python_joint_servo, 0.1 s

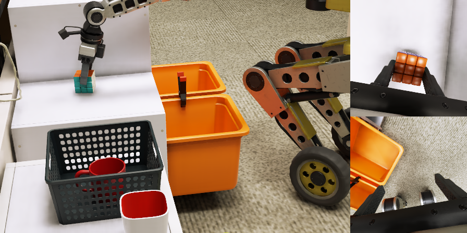R joints 92 24 -83 97 -87 98 -107, 432 -58 621, 0 0 -100, 0 -100 0, 110. L joints 85 24 116 29 75 62 160, 542 593 473, 20 12 -97, 55 -84 1, 56. Torso joints 23. Camera -691 1787 1170, 53 -72 -45, -81 -59 -3
right.servo_j([1.608, 0.418, -1.444, 1.688, -1.520, 1.708, -1.865])
right.gripper.move(0.110)
left.servo_j([1.489, 0.426, 2.031, 0.502, 1.316, 1.086, 2.789])
left.gripper.move(0.056)
torso.move(0.023)

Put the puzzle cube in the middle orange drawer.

left.servo_j([1.579, 0.330, 2.031, 0.716, 1.321, 1.075, 2.673])
left.gripper.move(0.046)
